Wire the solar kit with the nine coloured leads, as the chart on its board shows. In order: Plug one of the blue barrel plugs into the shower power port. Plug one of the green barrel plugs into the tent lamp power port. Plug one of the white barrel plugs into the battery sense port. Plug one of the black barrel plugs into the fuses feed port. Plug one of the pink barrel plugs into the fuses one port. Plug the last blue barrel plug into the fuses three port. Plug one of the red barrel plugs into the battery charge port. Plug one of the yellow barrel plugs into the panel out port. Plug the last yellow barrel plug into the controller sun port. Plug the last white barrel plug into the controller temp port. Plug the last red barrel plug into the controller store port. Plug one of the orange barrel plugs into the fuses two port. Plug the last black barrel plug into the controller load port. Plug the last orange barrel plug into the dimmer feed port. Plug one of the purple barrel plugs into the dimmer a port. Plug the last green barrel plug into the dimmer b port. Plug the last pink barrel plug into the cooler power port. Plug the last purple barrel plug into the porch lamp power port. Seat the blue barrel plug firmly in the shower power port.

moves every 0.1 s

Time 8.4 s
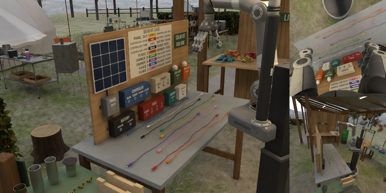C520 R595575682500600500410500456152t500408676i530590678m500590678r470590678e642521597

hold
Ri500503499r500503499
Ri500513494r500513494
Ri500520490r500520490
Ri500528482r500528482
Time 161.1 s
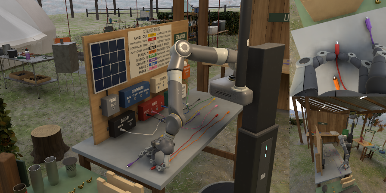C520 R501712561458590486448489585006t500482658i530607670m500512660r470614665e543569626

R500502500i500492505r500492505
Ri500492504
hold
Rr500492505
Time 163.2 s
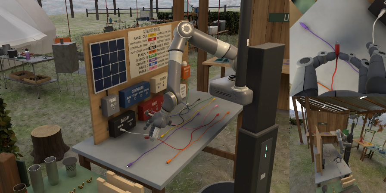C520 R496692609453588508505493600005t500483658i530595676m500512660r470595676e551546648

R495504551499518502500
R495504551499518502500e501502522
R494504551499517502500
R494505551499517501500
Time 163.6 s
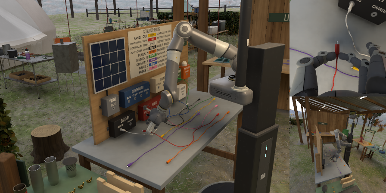C520 R493694632454587519532496595005t500483658i530595676m500512660r470595676e551547658

R492505550499517501500
R489506549499516501500
R485507547499514501500
R483508544499512501500t500513492i500499500m500480489r500499500e499512518
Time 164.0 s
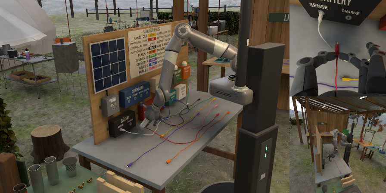C520 R487697654458587527553499585005t500483658i530595676m500512660r470595676e551549665

R480508537499510501500t500510494i500498501m500486493r500497501e498513515
R480508530499509501500t500507495m500490495e496514510
R480507521500506501500t500508495m500489494r500499500
R483507515500503501500t500509494i500501500m500486492r500501500
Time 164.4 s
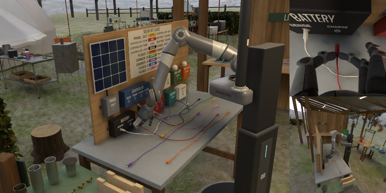C520 R478700666461587531562500578005t500483658i530593677m500512661r470592677e550555670

R487505511t500507495i500500499m500490494r500501500
R491503508i500501499
R495501504
hold
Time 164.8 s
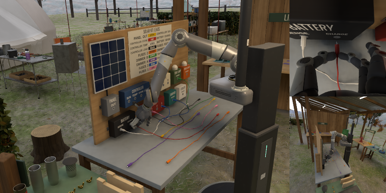C520 R475702669461587531563501578005t500483658i530594676m500512661r470594677e549558671

Rm500489494r500501499
hold
hold
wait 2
R497500502501502499500
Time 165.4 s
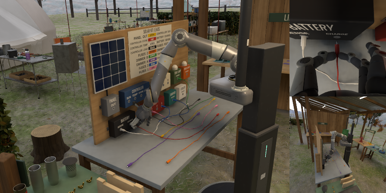C520 R475702669461586531563500578005t500483658i530594676m500512661r470594676e549558671

R493500504501503499500
R493500503
R496500503500501500500
R497499502
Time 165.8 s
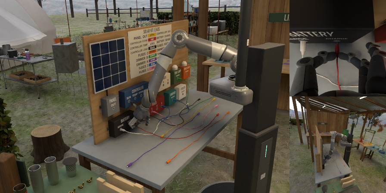C520 R472702670462587533565499576005t500483658i530594676m500512661r470595676e548560670

R498499501
R499499501
hold
hold
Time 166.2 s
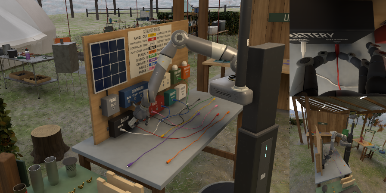C520 R472702670462586533565499576005t500483658i530594676m500512661r470595676e548560670

Rt500508495m500487492
Rt500507496m500489494
Rt500508495m500487492
Rt500510494m500485491
Rt500512493i500502499m500480488r500501500
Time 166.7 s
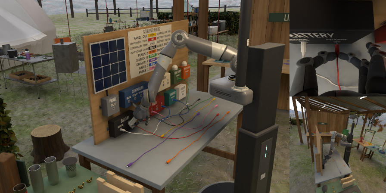C520 R472702670462586533565499576005t500483658i530594676m500512661r470595676e548560670

R499499501t500517489m500473481
R498498502t500519487i500501500m500470478
R498497503r500499500
R497497503t500520487m500469478
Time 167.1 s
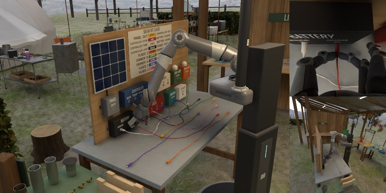C520 R472701671462587533565499576005t500483658i530596676m500512661r470595676e548559671

R496498504
R496499504
R496499504
hold
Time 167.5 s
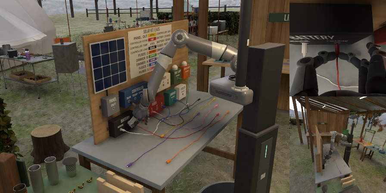C520 R471701671463587533565499576005t500484658i530595676m500512661r470594676e548559671

R498499503
R499499502
R499500501503500503500
R500500501505500506500
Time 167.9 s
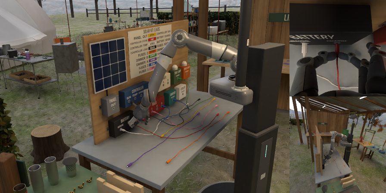C520 R471701671460585535565499576005t500484658i530595676m500512662r470594676e548559670

R499500501506500507500
R499501502506500507500
R499501502507500507500
R499500502507500507500
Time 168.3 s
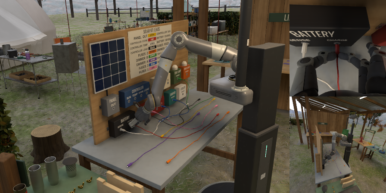C520 R471701671451576543565499576005t500484658i530595676m500512662r470594676e546561665

R499499502507500507500
R499500502507500508500
R499501501509500510500
R499501501511500513500
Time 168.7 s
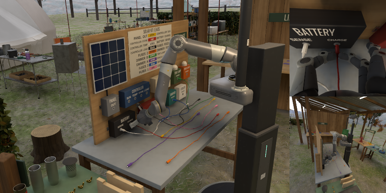C520 R471701671443566550565499576005t500484658i530595676m500512662r470594676e544565660

R499502502512500514500
R498501502512500514500
R496500503508500509500
R494499505
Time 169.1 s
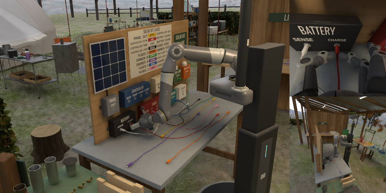C520 R471701671433546558565500576005t500484658i530595676m500512662r470594676e540575652

R492499507
R490499508
R490499509
R492499507
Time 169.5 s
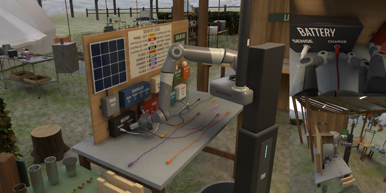C520 R470701672433546558565500576005t500484658i530595676m500512661r470594676e540576652

hold
hold
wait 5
R496499504t500510494m500482490
R499499502t500501500m500499500
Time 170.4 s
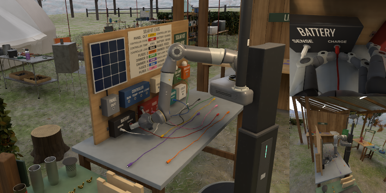C520 R470701672433546558565500576005t500484658i530595676m500512661r470594676e540576652

R499499501t500498500m500501500
R499499501t500497500m500503500
R500499501t500496499m500505500
R501500500t500492500i500508496m500510500r500509496
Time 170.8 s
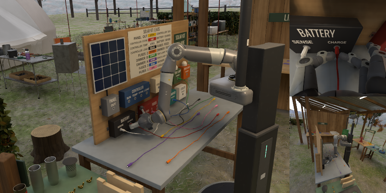C520 R470701672433545558565500576009t500481658i530595676m500514661r470594676e540575652

R502498498t500495499i500517491m500507499r500516492
R504495497t500497500i500519489r500521488e501496502
R507492497501499499500i500516489m500501499r500519488
R509489499503497497500i500512491r500515489
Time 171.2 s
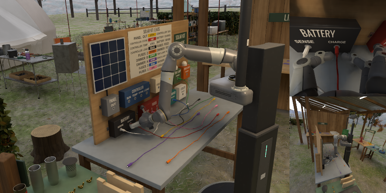C520 R472699671433546558565499576021t500477658i530613666m500521660r470615665e541573653

R511487498505493493500t500501500i500511491
R513487497507490490500r500504496
R514488496507489489500r500504497
R514490495506488489500r500504496
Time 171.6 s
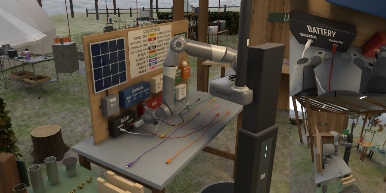C520 R477693669431549553552483584020t500477658i530624658m500521660r470621660e543564653

R515492495506488488500i500501499
R515494496506488488500r500502498
R515494495505488488500
R515495495504488488500
